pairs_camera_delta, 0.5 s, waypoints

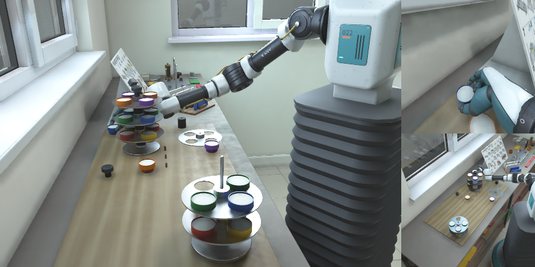R -335 -30 1368, -58 81 -8, -53 -30 79, 33, tips 15 13 125, 15 80 126, 6 44 74, -10 41 66, -22 39 59. Base. Camera 504, -1 -93 -36

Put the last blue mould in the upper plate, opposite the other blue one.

position x=+0 y=-3 z=-1 rotation rx=-0.1 ry=-0.2 rz=+0.4 grip=-18 thumb thumb_x=+1 thumb_y=+10 thumb_z=-1 index index_x=+1 index_y=-12 index_z=-2 middle middle_x=+0 middle_y=+0 middle_z=-2 ring ring_x=+0 ring_y=+0 ring_z=-2 little little_x=+1 little_y=+0 little_z=-1 | base forward=+0 left=+0 turn_left=+0.0
